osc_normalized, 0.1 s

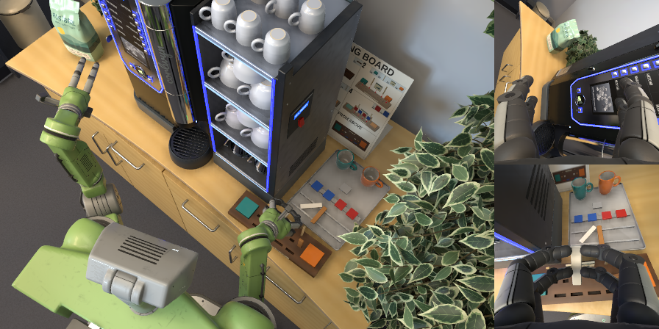R 483 -123 142, 73 -8 -68, -24 -96 -15, 10, tips 18 -13 130, 18 13 131, -18 13 131, -18 -14 131. L 443 524 440, 74 50 -44, 60 -20 78, 126, tips 18 74 147, 18 -74 147, -18 -74 147, -18 74 147. Base. Camera -19 -275 1493, 39 23 -89, 47 -88 -2

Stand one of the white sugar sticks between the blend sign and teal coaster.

[-0.004, 0.048, -0.050, -0.010, -0.115, -0.007, 1.00, 0.000, 0.000, 0.000, 0.000, 0.000, 0.000, 0.000, -0.009, -0.009, 0.000, 0.003, -0.006, 0.000, 0.000, 0.000, 0.000, 0.000, 0.000, -1.00, 0.000, 0.000, 0.000, 0.000, 0.000, 0.000, 0.000, 0.000, 0.000, 0.000, 0.000, 0.000, 0.000, 0.000, 0.000]
